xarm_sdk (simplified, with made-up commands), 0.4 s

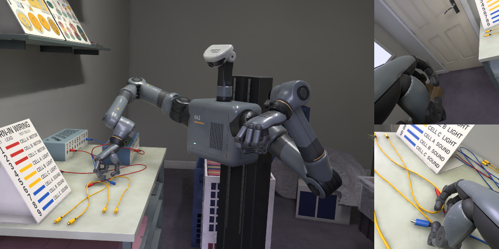R 467 -207 843, 1 31 -95, 97 -22 -6, 10, tips 17 28 107, 26 65 109, 6 43 75, -13 40 67. L 393 439 1062, 20 -2 -98, -97 11 -20, 10, tips 18 -28 107, 26 -65 109, 6 -44 75, -13 -40 67. Base. Camera 1229 1117 1307, -65 -74 -16, -75 66 4
right.set_servo_cartesian([467.4, -207.1, 843.3, -176.2, -17.9, 76.0])
right.set_gripper_position(89)
right.move_thumb(16.8, 27.6, 107.3)
right.move_index(25.6, 64.8, 108.6)
right.move_middle(5.6, 43.4, 75.1)
right.move_ring(-13.1, 40.1, 66.8)
left.set_servo_cartesian([393.2, 439.2, 1061.6, -168.5, -0.1, -96.2])
left.set_gripper_position(90)
left.move_thumb(17.6, -27.7, 107.3)
left.move_index(25.6, -64.8, 108.7)
left.move_middle(5.6, -43.9, 74.6)
left.move_ring(-13.1, -39.7, 66.9)
base.move(0.0, 0.0, 0.0)

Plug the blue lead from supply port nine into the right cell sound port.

right.set_servo_cartesian([465.2, -203.5, 840.6, -176.3, -17.9, 76.2])
right.set_gripper_position(66)
right.move_thumb(17.9, 29.6, 107.3)
right.move_index(25.6, 63.8, 108.6)
right.move_middle(5.6, 43.4, 75.2)
right.move_ring(-13.1, 40.1, 66.9)
left.set_servo_cartesian([392.9, 439.3, 1061.7, -168.4, -0.1, -96.2])
left.set_gripper_position(91)
left.move_thumb(17.3, -28.1, 106.7)
left.move_index(25.5, -65.3, 108.3)
left.move_middle(5.6, -43.9, 74.5)
left.move_ring(-13.4, -40.5, 66.4)
